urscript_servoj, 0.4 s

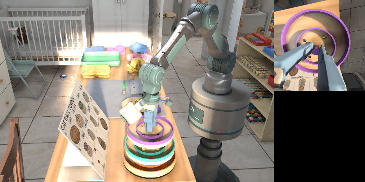R joints -27 39 83 0 58 71, 595 281 177, 0 0 -100, 70 72 0, 21. Torso joints 170. Base. Camera 977 1077 823, -33 -82 -47, -93 37 1
servoj([-0.4634, 0.6754, 1.4403, -0.0043, 1.0187, 1.2391])
rq_move(197)
set_torso([0.170])
set_base([0.000, 0.000, 0.0000])

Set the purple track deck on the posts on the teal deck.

servoj([-0.4634, 0.6813, 1.4481, -0.0014, 1.0030, 1.2376])
rq_move(224)
set_base([0.000, 0.000, 0.0002])
